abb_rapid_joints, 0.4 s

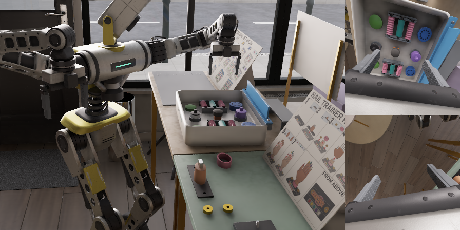R joints 11 116 14 117 -55 99 -150, 295 -360 265, 0 0 -100, 0 100 0, 110. L joints 109 89 -77 121 107 -116 -4, 290 386 216, 0 0 -100, 64 77 0, 100. Torso joints 346. Base. Camera 1245 -913 740, -63 66 -42, 71 70 4
T_ROB_R: MoveAbsJ [11.3,116.2,13.5,116.8,-55.2,99.2,-149.8], vmax, fine, tool0;
T_ROB_R: g_MoveTo 110.0;
T_ROB_L: MoveAbsJ [108.6,89.0,-77.3,120.7,107.4,-116.3,-4.2], vmax, fine, tool0;
T_ROB_L: g_MoveTo 99.7;
Set_torso [346.2];
Set_base [0.0,0.0,0.0];

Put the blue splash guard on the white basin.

Stop;
